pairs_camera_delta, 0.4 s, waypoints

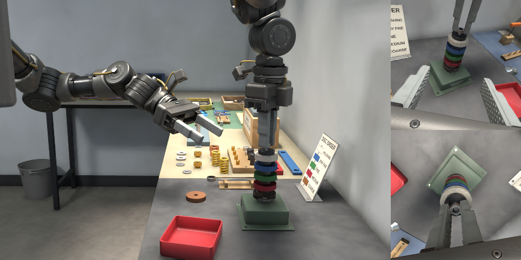R 147 21 826, 0 97 23, 62 -18 76, 14. L 28 9 907, 75 49 -43, -58 19 -80, 70. Base. Camera 384, 1 -97 -23

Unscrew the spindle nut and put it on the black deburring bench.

R: position x=+0 y=-5 z=-1 rotation rx=+0.0 ry=-7.7 rz=-1.8 grip=-14 | L: position x=+0 y=+0 z=+0 rotation rx=+0.0 ry=-0.1 rz=+0.0
